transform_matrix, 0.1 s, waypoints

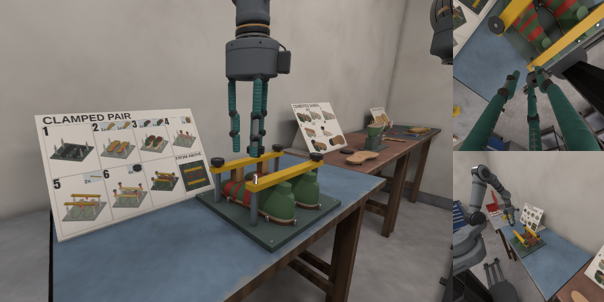R 456 252 206, 0 0 -100, 4 -100 0, 41. Base. Camera 147 557 311, 76 -60 -26, -62 -79 0
matrix: 0.999 0.043 0.004 0.456 0.043 -0.999 -0.004 0.252 0.004 0.004 -1.000 0.206; gripper: 0.041
base: 0.000 0.000 0.000

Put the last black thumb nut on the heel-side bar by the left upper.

matrix: 0.999 0.043 0.004 0.459 0.043 -0.999 -0.004 0.247 0.004 0.004 -1.000 0.182; gripper: 0.033
